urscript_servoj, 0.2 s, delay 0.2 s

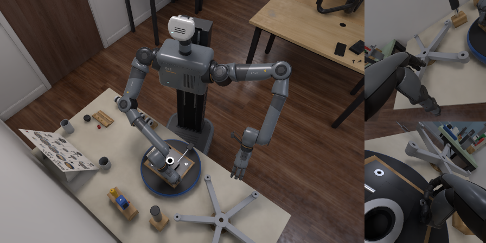R joints 50 19 -68 76 61 -44 -11, 560 104 74, 1 0 -100, 32 95 0, 4, tips 17 31 107, 25 58 108, 6 45 65, -13 42 58. L joints 63 119 -101 115 -92 14 -166, 419 427 201, -1 0 -100, -100 0 1, 96, tips 17 13 122, 29 -106 123, 6 -107 125, -18 -107 121. Torso joints 612. Base. Camera 1021 329 1516, -50 -18 -84, -33 94 -1
servoj([0.8745, 0.3401, -1.1841, 1.3297, 1.0604, -0.7695, -0.2003]) # right
rq_move(245) # right
set_thumb([0.017, 0.031, 0.107]) # right
set_index([0.025, 0.058, 0.108]) # right
set_middle([0.006, 0.045, 0.065]) # right
set_ring([-0.013, 0.042, 0.058]) # right
servoj([1.0963, 2.0688, -1.7649, 2.0110, -1.6102, 0.2466, -2.9000]) # left
rq_move(0) # left
set_thumb([0.017, 0.013, 0.122]) # left
set_index([0.029, -0.106, 0.123]) # left
set_middle([0.006, -0.107, 0.125]) # left
set_ring([-0.018, -0.107, 0.121]) # left
set_torso([0.612])
set_base([0.000, 0.000, 0.0000])

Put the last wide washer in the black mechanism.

servoj([0.8718, 0.3399, -1.1850, 1.3277, 1.0601, -0.7661, -0.2027]) # right
rq_move(255) # right
set_thumb([0.018, 0.034, 0.106]) # right
set_index([0.025, 0.055, 0.107]) # right
servoj([1.0969, 2.0653, -1.7630, 2.0088, -1.6130, 0.2486, -2.8956]) # left
set_base([0.000, 0.000, 0.0001])
